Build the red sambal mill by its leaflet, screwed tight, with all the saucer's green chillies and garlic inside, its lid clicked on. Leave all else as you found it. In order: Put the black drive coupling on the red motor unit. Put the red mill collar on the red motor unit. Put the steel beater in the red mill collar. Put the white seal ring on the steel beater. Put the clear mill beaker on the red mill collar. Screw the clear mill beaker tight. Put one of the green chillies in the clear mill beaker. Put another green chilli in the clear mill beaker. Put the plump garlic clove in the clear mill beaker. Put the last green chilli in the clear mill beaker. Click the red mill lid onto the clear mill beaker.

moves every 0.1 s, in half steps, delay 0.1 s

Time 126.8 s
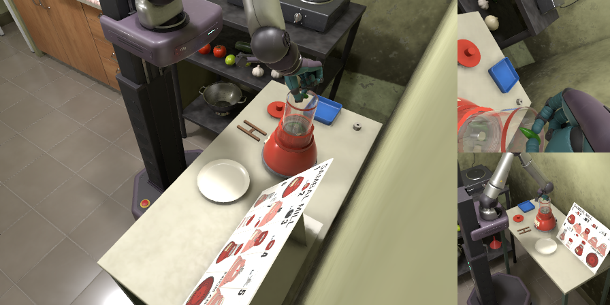C550 R552637414537591479547501588000t518535606i519557608m507544567r490541560l479540554e499515440

Rt500502499
Rr500500501
Rr500500501
Ri500498499
Rt500501500i500499500r500500499
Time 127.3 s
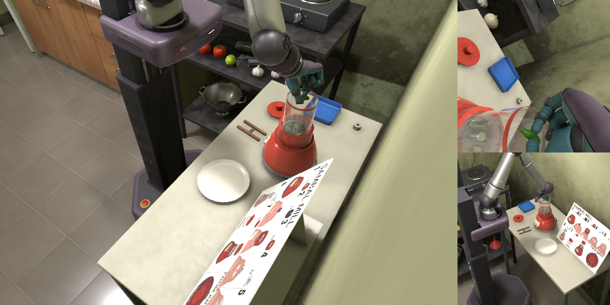C550 R553638414537590479548501588000t518535606i519557608m507544567r490541560l479540555e500516440

R498498500t500499500i500501500
Rt500496501i500504500
Rt500494501i500506500
Ri499507499m500499503r500500502l500500502
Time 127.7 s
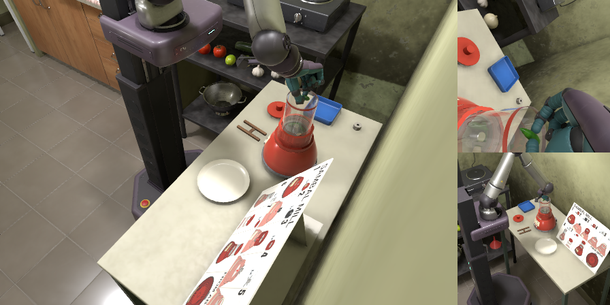C550 R553638414537590479548501588002t518534607i519558608m507544567r490541560l479540554e500516440

Rt500498500m500499505r500500503l500500503
R498498500t500500499i498505500m500500505r500500503
Rm500500504r500500502
Rr500500502l500500502
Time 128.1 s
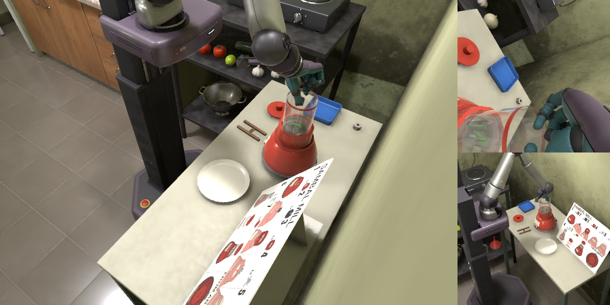C550 R553638414537590479548501588009t518530607i518564607m507543572r490541563l479540557e500516440

Ri500499500r500500502
R496494501t499493500i499505500r500500502
R491472506t498488501i499511500l500499501
R481452515t498490500r500499501
R458458539500498500500t498493500
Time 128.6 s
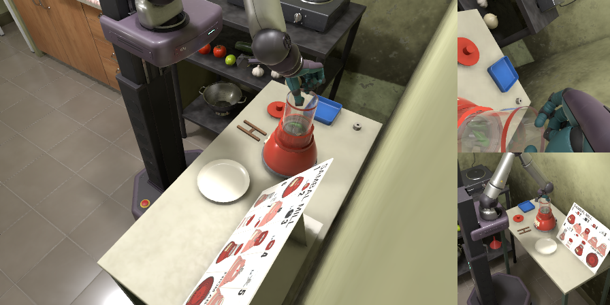C550 R553637414537590479548501588018t517524607i517570608m507543574r490541565l478540559e499515440

R436484567502498501500t500497500
R427520588504496501500l501500500
R432548599506496500500
R443570601508494500500
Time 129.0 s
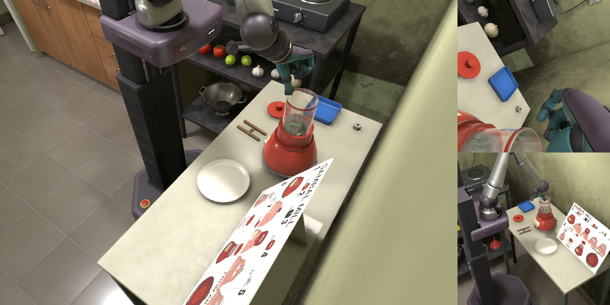C550 R545633422537591480547500588027t516518607i516577608m507543574r490540566l478539560e493510445

R455584602508494500500
R467590601510492500500
R477596600510492498500
R490598599510492498500
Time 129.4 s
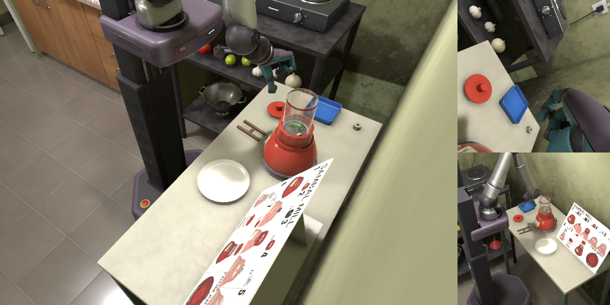C550 R539643436538591484545497589028t516517607i516577608m507543574r490540566l479539560e498514442

R499600597510494498500
R510602597506496499500
R519604592502496500500
R527606590496496499500
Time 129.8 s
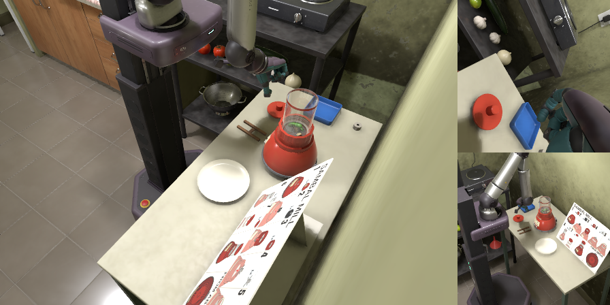C550 R538661453539592491541492591028t516517607i516577608m507543574r490540566l479539560e512527435

R531606585492498500500e599608541
R533606574486500501500e593604557
R530598563484500502500e578594567
R519572543
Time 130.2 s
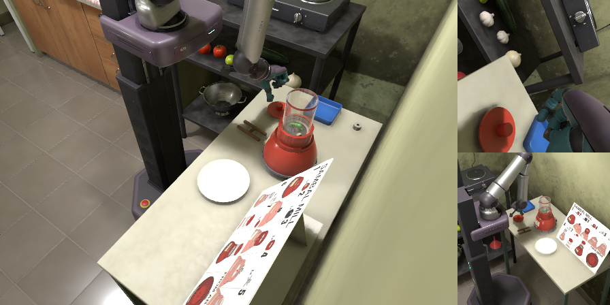C550 R543677466539591488540495592028t516517607i516577608m507543574r490540566l479539560e527544439

R510540522492500500500
hold
hold
hold
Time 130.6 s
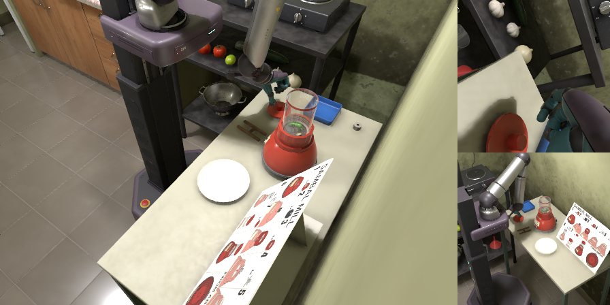C550 R546686471538591483540500592028t516517607i516577608m507543574r490540566l479539560e533552445

hold
R507520496t501504500i500496500
R515542492501500498500t500503499i500497499
R522556490t500503500i500496500
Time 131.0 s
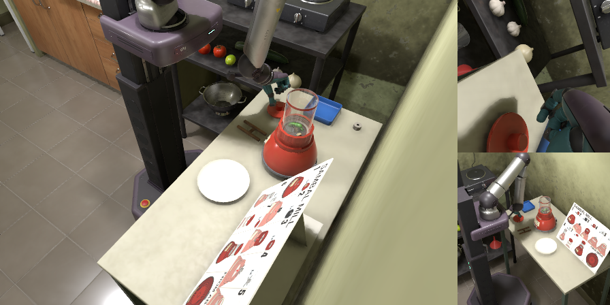C550 R547688471538591483540501592025t516519607i516575608m507543574r490540566l479539560e534553446

R522556490t500501499
R517540492t500501500
Ri500498499
Ri500501500
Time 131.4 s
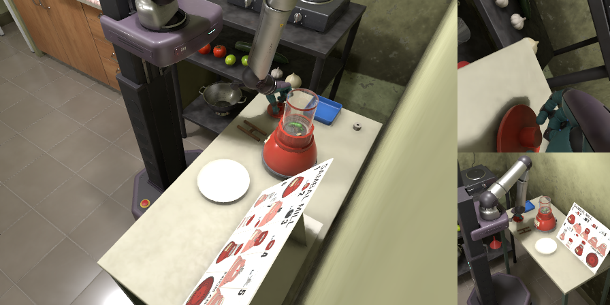C550 R550696470539591483540500592022t516521606i517572608m507543574r490540566l479539560e536561444

Ri500501500
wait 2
R498500500t501505500i500495500
hold
Ri501495500
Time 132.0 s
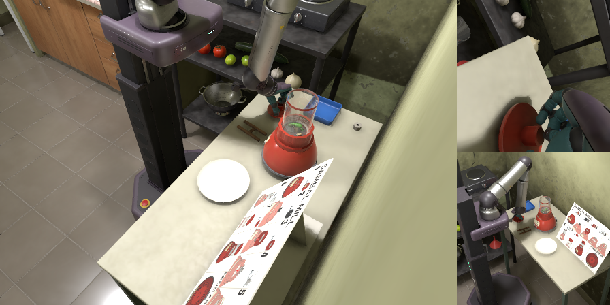C550 R550697470539590483540500592021t516522606i517573607m507543574r490540566l479539560e537562444

Ri501495500
R498500499i500495500
Rt500497500i501495500
Rt500496500i501495500
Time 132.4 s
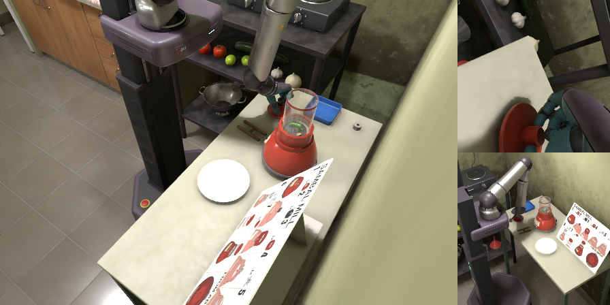C550 R550697470539590483540500592013t517527606i518565608m507543574r490540566l479539560e537563444

Ri501495500
Ri500495500
Ri500495500
Rt500505499i500497498
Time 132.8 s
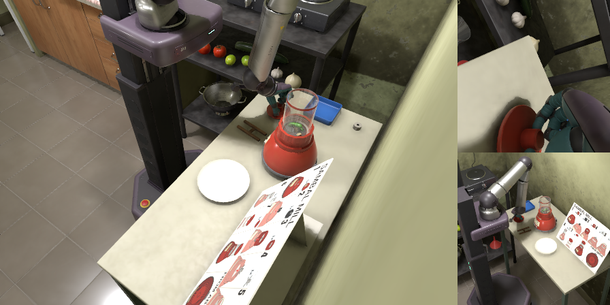C550 R550697469539590483540500592014t517523606i518560608m507543574r490540566l479539560e537563444

Rt500510497i501494496m500500497r500500497l500500498
Rt501513496i502491494
R498498500m500500497r500500497l501500497
Rt501510496i503486493m500500497r500500497l501501497
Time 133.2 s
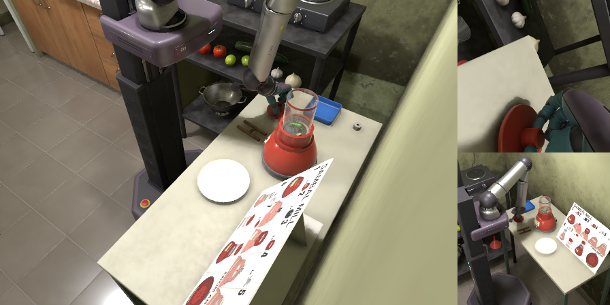C550 R550697469539590483540500592010t517527607i518561608m507543572r490540564l479539558e537563444

Ri503486493m500500497r500500497
Rm500500497r500500497l500500498
Rt499509495m500500497r500500497l500500498
hold
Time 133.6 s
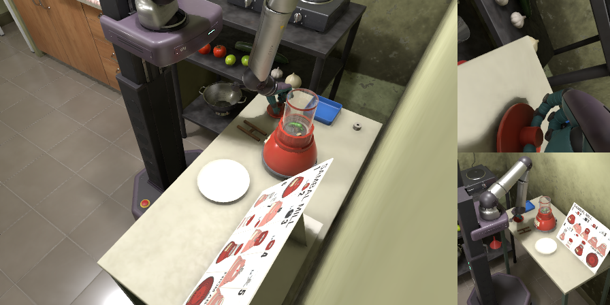C550 R551697469539590484540499592009t519528607i521561609m507543568r490540561l479540555e537562444

R496496499m500500497r500501497l500501498
R496470499
R498438499
R499400496m500501498r499501499l500501499
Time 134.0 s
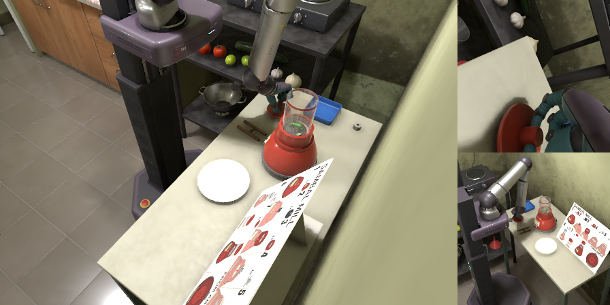C550 R550696469539591484540499592009t518529607i521561609m507544565r491541557l479540553e536562444

R499374494
R497360488
R498354484t501509495r500502499l500501499
R498354476
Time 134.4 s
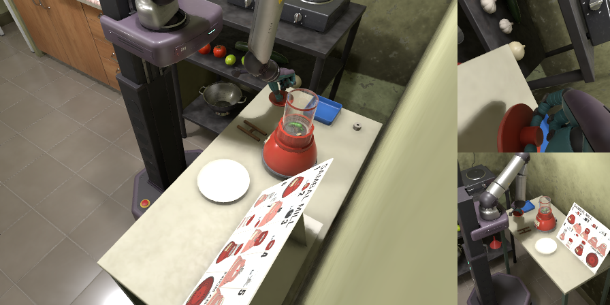C550 R551679469539590483540500592009t517529607i521562609m507544563r490541557l478541552e529544444

R499356469
R500360459
R500364449
R501370436499502502500
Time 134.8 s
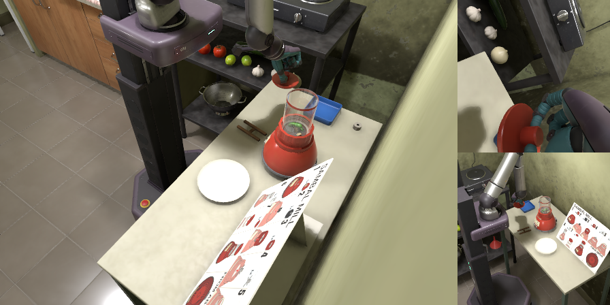C550 R551659465539590484540499592009t517529607i522562609m507545563r490543556l478542551e511522445

R501376421
R502388407
R500402393
R499422379
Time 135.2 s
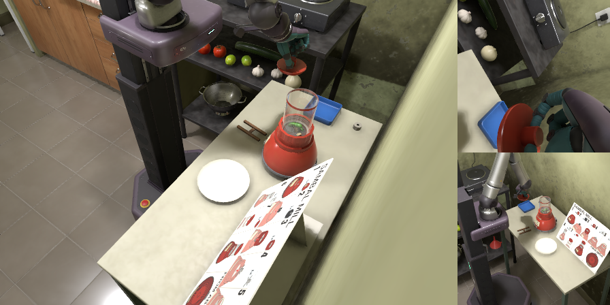C550 R552637454539590483540500592009t517529607i522562609m507545563r490543556l478542551e491508448

R501440370t502509495i499485491m500501500
R501464362
R502484357
R499510364
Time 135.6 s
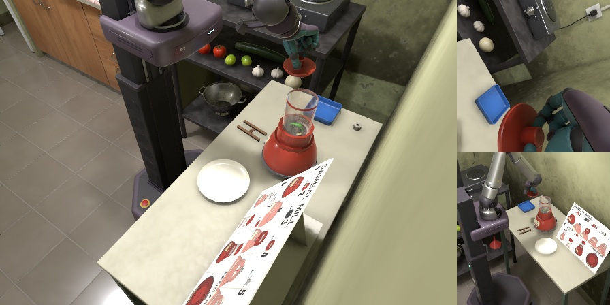C550 R552626435539591483540500591010t519529607i518561609m507545563r490543556l478542551e485506448

R499526381
R498526416
hold
R498506482
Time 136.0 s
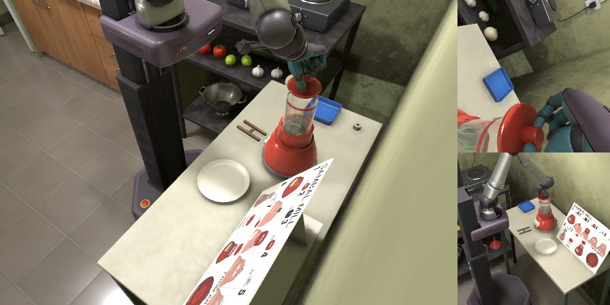C550 R553629415538591483540500592010t519529607i518561609m507545563r490543556l478542551e490511439

hold
hold
hold
R498500500t499508495
R498502500499500502500
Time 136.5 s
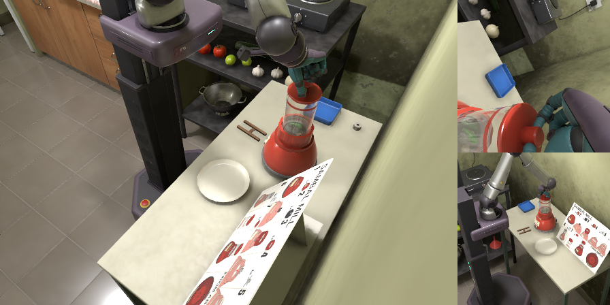C550 R553630413538591483540500591010t519529607i518561609m507545563r490543556l478542551e491512437

R498506500
R498508500499500504500
R498510500
R498510500
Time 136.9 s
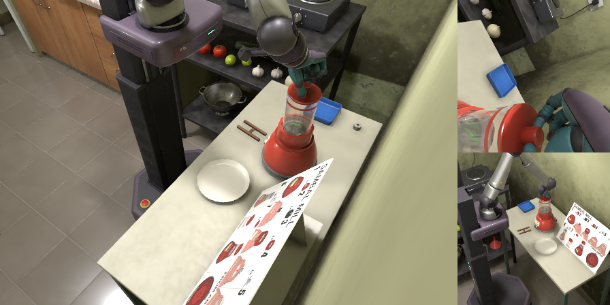C550 R553631413537591482540501591010t519529607i518561609m507545563r490543556l478542551e492512437

R496512501
R496512501
R496514501
R498514500t498508495
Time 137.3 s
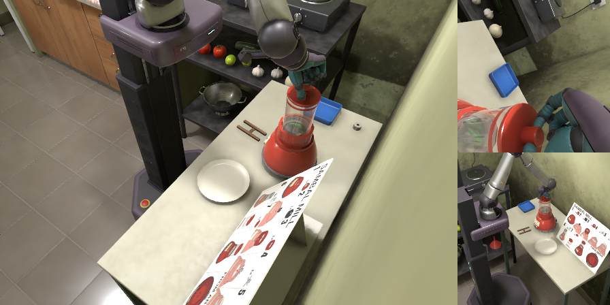C550 R553633413536592482540502591010t519529607i518561609m507545563r490543556l478542551e493513436

R498514500
R498512500
R498514499
R498516499
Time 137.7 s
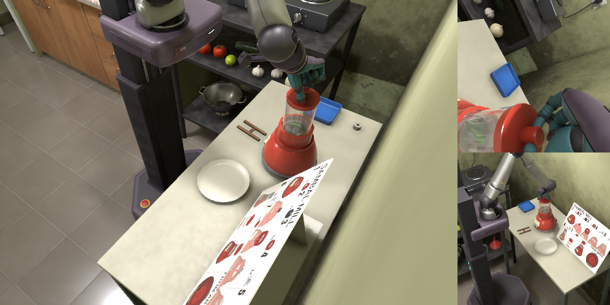C550 R553634413536591482540501591010t519529607i518561609m507545563r490543556l478542551e494514435

R498518500
R498516500
hold
hold
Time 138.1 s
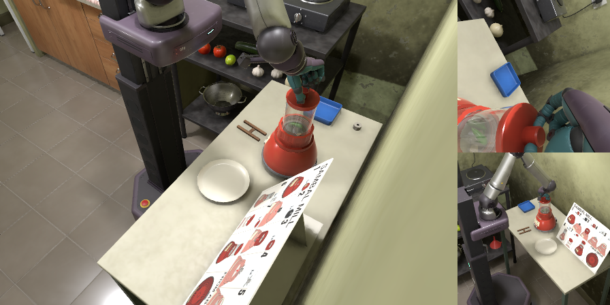C550 R553635413537591483541501591010t518529606i518562608m507545563r490543556l478542551e494515435

R500502500t500509496i503485494
R500492500
R498490500
R498490500
hold
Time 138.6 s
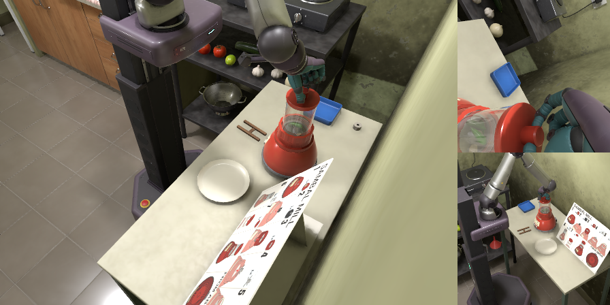C550 R553635413536592483541501591010t519529607i520562609m507545563r490543556l478542551e494514435

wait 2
Rt499508496i501488494
R498492500t500503499i500496498
Rt500499500i500501500
Rt499497500i499503500
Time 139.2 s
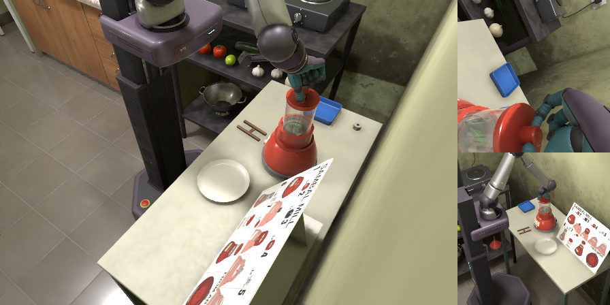C550 R553634413537591483541501591010t520528608i520562610m507545563r490543556l478542551e493514436

Rt499495499i500505499
Rt498487499i498515498m500499505r500498504l501498503
Rt496490500i497512498m500498507r500499504l501497504
Rt497496499i497507498m500498507r500498507l500499504
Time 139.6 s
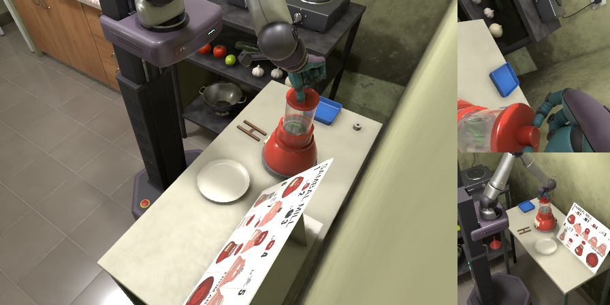C550 R553633413536591482540502591020t519522608i519569609m507545564r490543556l478542551e493514436

Rt498502499i498500499m500500506r500500504l500499502
Rm499500505r500500504l500500502
R496500501i500499500r500500502
Rr500500502l500500502
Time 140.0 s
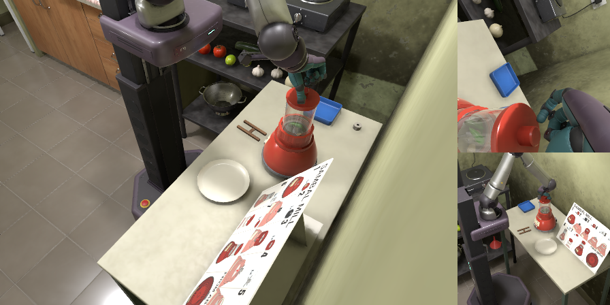C550 R553633413536592482540502591026t516518607i516575608m507544572r490541563l478540556e493514436

Rr500500502
Rr500500502l500500502
Rr500499501
hold
Rl501500501
hold
R496484501t500497500i500503500
R492458502l500499501
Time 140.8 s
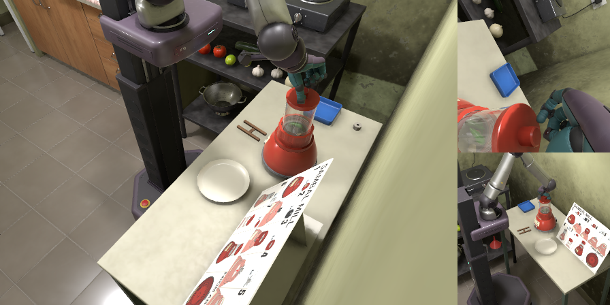C550 R553634413536592482540502591025t516519607i516575608m506543574r490540566l479540559e493514436

R482428509
R464406519
R447400528500498500500
R436408534
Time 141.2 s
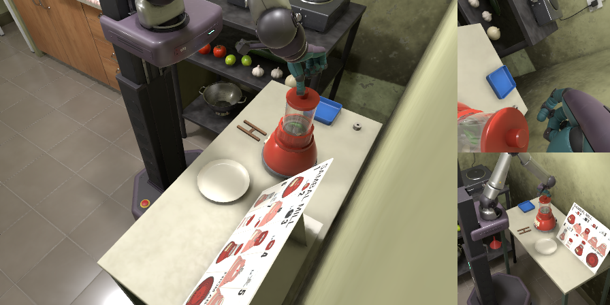C550 R551625414536591482540502591029t516517607i516578608m506543574r490540566l478539560e488509441

R444432530
R462460522
R480482511
hold
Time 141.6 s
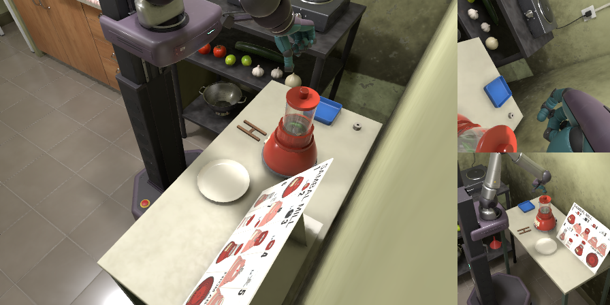C550 R542613419537591482540502592029t516517607i516578608m506543574r490540566l478539560e478503451

hold
hold
hold
hold
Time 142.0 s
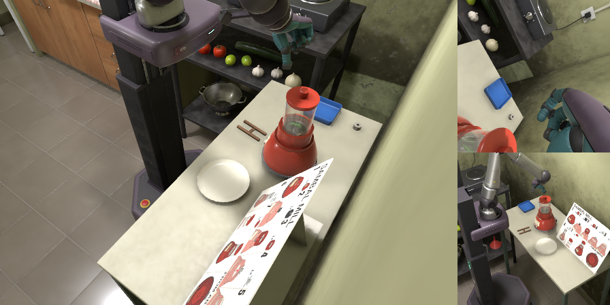C550 R542613419536592483540501592029t516517607i516578608m506543574r490540566l478539560e477503451

hold
hold
hold
hold
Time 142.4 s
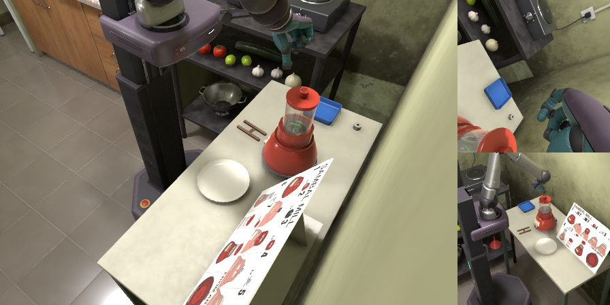C550 R542612419536592483540502592029t516517607i516578608m506543574r490540566l478539560e477503451

hold
hold
hold
hold
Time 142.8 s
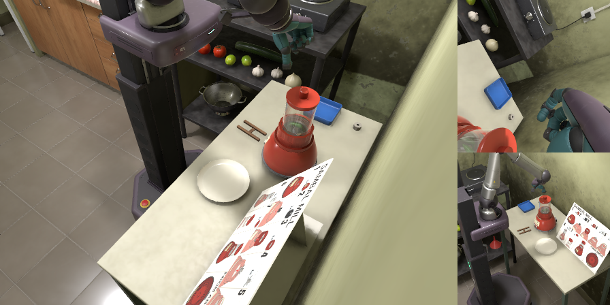C550 R542612419536592483540502592029t516517607i516578608m506543574r490540566l478539560e477503451

done
